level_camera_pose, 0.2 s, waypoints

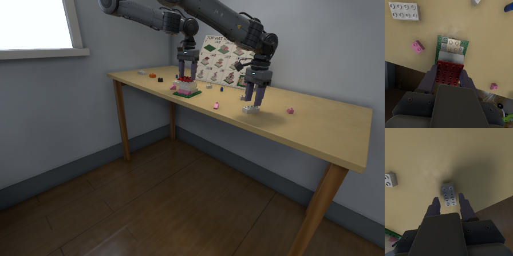R 255 237 723, 0 100 0, 42 0 -91, 46. L -15 195 929, 0 100 0, 85 0 -53, 56. Base. Camera 1026, 2 46 89, 100 -5 0
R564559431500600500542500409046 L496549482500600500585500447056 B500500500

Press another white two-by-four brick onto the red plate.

L496551482500600500585500447046
